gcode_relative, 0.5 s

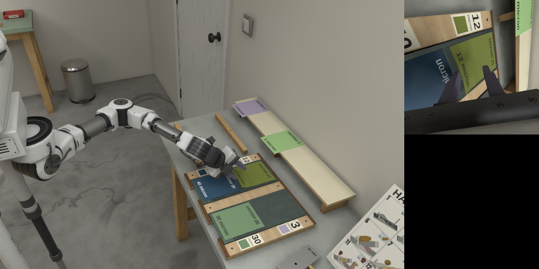R 862 -79 885, 69 1 -72, 72 0 69, 42. Base. Camera 415 -829 1732, 30 73 -62, 93 -37 1

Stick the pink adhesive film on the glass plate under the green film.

G91 G1 X30.6 Y0.6 Z2.7 A-0.4 B-0.2 C-0.1 S42.0
